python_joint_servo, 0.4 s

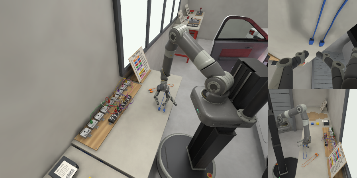R joints 48 55 -11 116 29 63 75, 327 -199 72, 12 64 -76, -98 18 0, 24, tips 0 -25 176, 30 125 157, 0 23 178, -30 125 157. Torso joints 900. Base. Camera 528 639 951, 4 -76 -65, -100 -4 -1
arm.servo_j([0.842, 0.954, -0.187, 2.024, 0.500, 1.100, 1.301])
arm.gripper.move(0.024)
arm.move_thumb(0.000, -0.025, 0.176)
arm.move_index(0.030, 0.125, 0.157)
arm.move_middle(0.000, 0.023, 0.178)
arm.move_ring(-0.030, 0.125, 0.157)
torso.move(0.900)
base.move(0.000, 0.000, 0.000)

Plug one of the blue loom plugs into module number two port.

arm.servo_j([0.842, 0.961, -0.186, 2.021, 0.506, 1.094, 1.300])
arm.move_index(0.030, 0.125, 0.156)
